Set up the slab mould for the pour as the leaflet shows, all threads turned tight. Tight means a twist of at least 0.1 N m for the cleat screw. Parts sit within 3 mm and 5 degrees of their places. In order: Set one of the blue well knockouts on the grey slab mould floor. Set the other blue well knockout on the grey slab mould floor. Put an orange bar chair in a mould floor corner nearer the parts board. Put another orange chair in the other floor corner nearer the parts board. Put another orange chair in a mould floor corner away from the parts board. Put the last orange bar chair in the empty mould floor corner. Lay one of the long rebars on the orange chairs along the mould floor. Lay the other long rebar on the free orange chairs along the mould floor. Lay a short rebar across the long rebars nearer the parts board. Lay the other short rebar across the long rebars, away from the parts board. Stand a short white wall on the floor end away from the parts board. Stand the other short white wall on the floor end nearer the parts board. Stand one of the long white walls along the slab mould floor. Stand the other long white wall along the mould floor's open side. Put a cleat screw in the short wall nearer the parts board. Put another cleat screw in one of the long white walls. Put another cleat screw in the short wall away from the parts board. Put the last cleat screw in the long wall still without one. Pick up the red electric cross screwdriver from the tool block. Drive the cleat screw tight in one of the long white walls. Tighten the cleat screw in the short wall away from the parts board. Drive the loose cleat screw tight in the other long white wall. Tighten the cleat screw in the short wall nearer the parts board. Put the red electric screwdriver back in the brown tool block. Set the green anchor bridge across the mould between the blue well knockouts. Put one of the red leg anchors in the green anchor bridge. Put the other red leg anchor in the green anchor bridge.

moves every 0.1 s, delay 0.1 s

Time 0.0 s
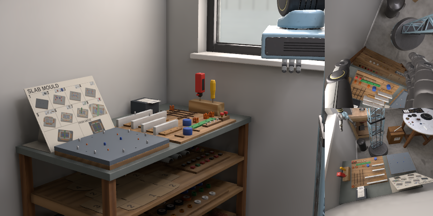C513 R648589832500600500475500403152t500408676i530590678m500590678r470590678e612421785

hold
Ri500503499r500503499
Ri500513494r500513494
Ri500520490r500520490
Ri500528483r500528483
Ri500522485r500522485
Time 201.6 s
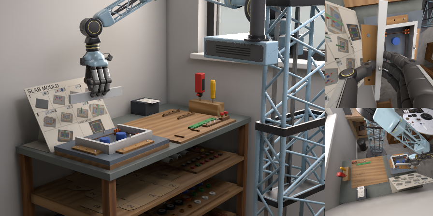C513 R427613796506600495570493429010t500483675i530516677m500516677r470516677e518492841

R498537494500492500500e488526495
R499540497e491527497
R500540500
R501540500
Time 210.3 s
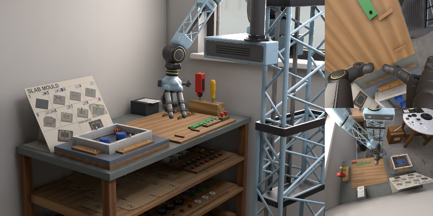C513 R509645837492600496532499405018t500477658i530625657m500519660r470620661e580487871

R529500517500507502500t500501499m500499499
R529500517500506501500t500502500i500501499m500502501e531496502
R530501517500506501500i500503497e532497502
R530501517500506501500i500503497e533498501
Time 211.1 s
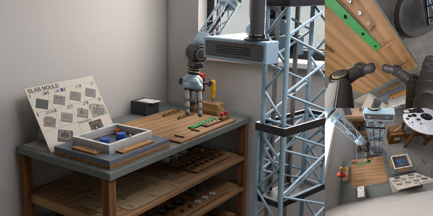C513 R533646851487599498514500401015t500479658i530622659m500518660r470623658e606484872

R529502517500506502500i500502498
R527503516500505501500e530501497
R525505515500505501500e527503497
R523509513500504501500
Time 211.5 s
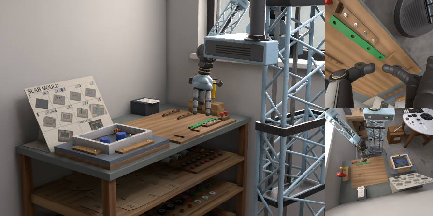C513 R544647857485599499505500400015t500479658i530625657m500518660r470623658e618483870

R520511512500503501500
R516512509501502500500
R513512508
R512513506500501500500
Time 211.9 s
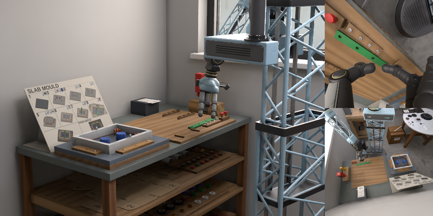C513 R552651862484599500501500400015t500479658i530625656m500518660r470623658e625485870

R510512506
R506508503
hold
R500500500
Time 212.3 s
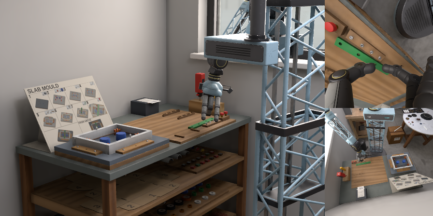C513 R555655864484599500501500400015t500479658i530625656m500518660r470623658e627489870

hold
R500501500
R499511498e504515503
R498521496e505527505
R498525497e503529506
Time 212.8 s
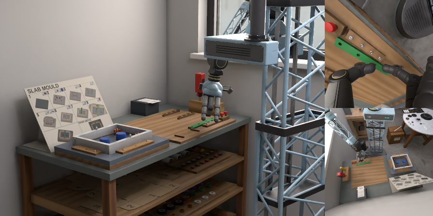C513 R555657863484599500501500400015t500479658i530625656m500518660r470623658e628491871

R499522498e503525504
R499513498
hold
hold
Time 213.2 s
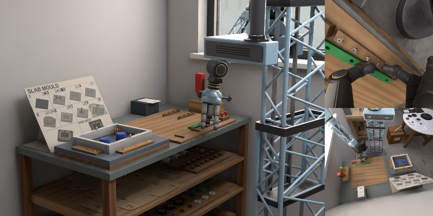C513 R554666862484599500501500400015t500479658i530625656m500518660r470623658e629501872

Rt500502500m500498500
Rt500505500m500495500
hold
Rt500504500m500495500
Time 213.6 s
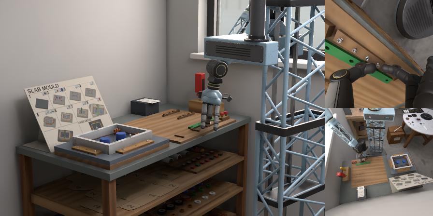C513 R554666862484599500501500400010t500482658i530625656m500515660r470623658e629501872

Rt500504500m500495500
Rt500504500m500495500
R500500500500499500500t500499500m500495500
Rt500500499i500498502m500498499r500500499
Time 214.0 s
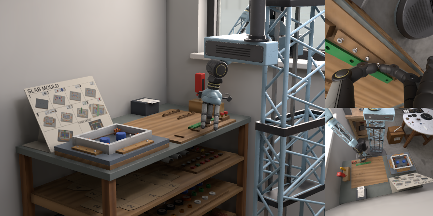C513 R554665862484599500501500400003t500485659i530625656m500511661r470623658e629501872

R500499500i500495505r500499501
R500492500r500498501
R500483500t500503499m500498499r500499500
R500478500
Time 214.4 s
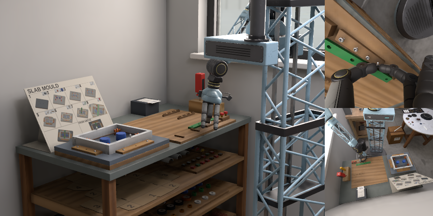C513 R554663862484599500501500400003t500484658i530620661m500510660r470620661e629499872

R500480500t500502499r500496503
R500488500i500501499
hold
hold
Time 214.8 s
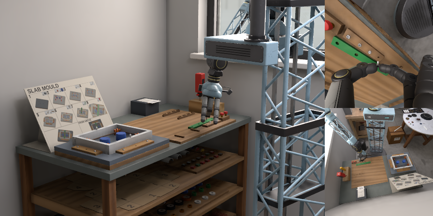C513 R554657862484599500501500400003t500484658i530618663m500510660r470617663e628491871

R500500500
R499499499
R494494493500501500500e504501500
R488489484500502500500
R479491471500504500500
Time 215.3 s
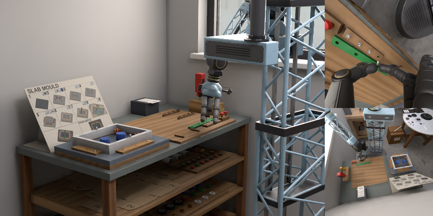C513 R554656862484599500501500400003t500484658i530617664m500510660r470616664e628491871

R471496461500505500500
R465499455500505500500e491533508
R465498455500505500500
R466499455500506501500
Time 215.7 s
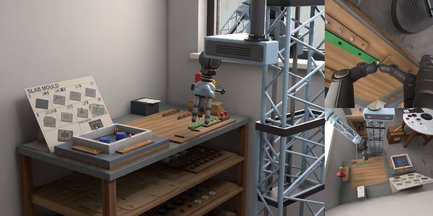C513 R543653847485599501495500400003t500484658i530617664m500510660r470616664e626498873

R466499455500506501500e476534508
R466499455500505500500e472537507
R466498455500505500500
R466499455500505501500
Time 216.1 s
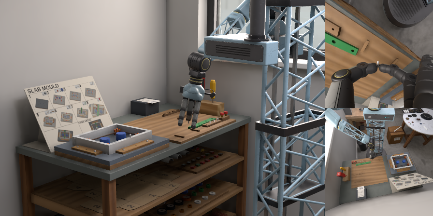C513 R529653829484599502487500401003t500484658i530617664m500510660r470616664e617512876

R466499454499505501500e459533502
R466499454499505500500e456534500
R466499455500506500500e453536497
R466499455500506501500e449533493
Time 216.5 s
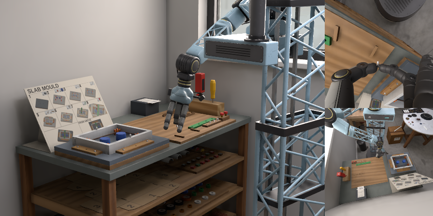C513 R515652811484599503480500402003t500484658i530617664m500510660r470616664e600526877

R466499454500505501500e447531490
R466498455500505500500e445529487
R466498455499505500500e446529483
R467499455499505501500e447527480
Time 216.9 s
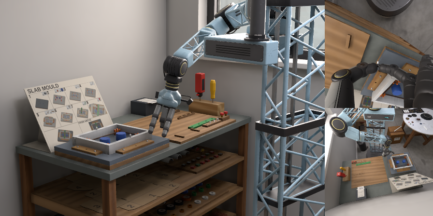C513 R500652790485599505471501404003t500484658i530617664m500510660r470616664e572542872

R467499455500505501500e447525478
R467499454500505501500e447524475
R466498455500506500500e448523472
R467498456499505500500e451520470
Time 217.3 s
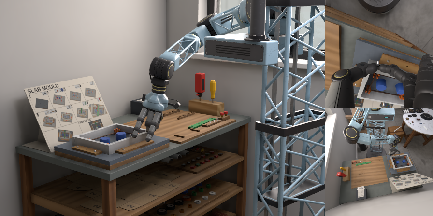C513 R487651774485599506465500406003t500484658i530617664m500510660r470616664e556549865

R469499458499505501500e456518470
R475505467e466516474
R484510478500502501500e477513480
R492508489e490508490
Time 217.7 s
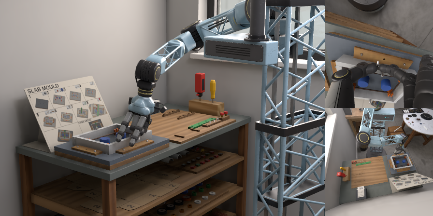C513 R474653756485599507458500409003t500484658i530617664m500510660r470616664e535558852

hold
R500500500500500500500
hold
hold
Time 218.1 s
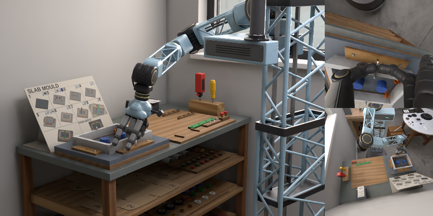C513 R473654755485599507458500409003t500484658i530617664m500510660r470616664e534559851

R500503501
R501506501
R500506501
hold
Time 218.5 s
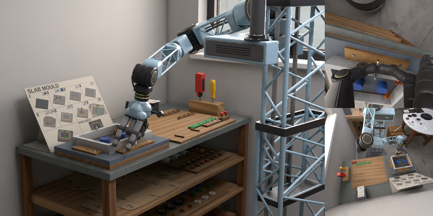C513 R473655755485599507458500409003t500484658i530617664m500510660r470616664e534559850

R499501500
R499501500
R499502501
hold
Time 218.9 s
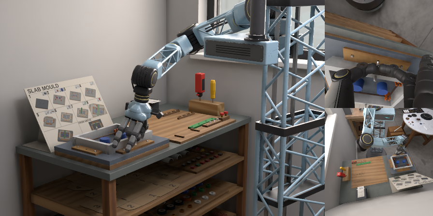C513 R472656755485599507458500409003t500484658i530617664m500510660r470616664e534560850

R500502501
R500503500
R500504500
R500505500
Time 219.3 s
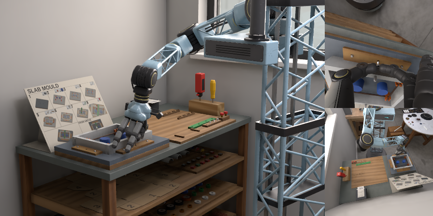C513 R472656755485599507458500409003t500484658i530617664m500511660r470616664e534560850

R500507500e503507500
R500508500
hold
hold
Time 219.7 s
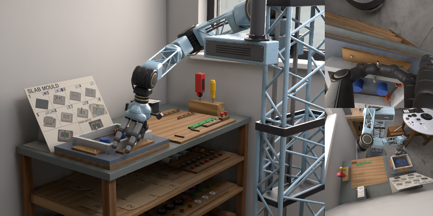C513 R472657755485599507458500409004t500484656i530617664m500511659r470616664e535561850

Rt500501500i500501499m500498500
Rt500500501i500501500m500499500
R500507501t500499500m500501500
Ri500501499m500501501
Rt500498501m500501501
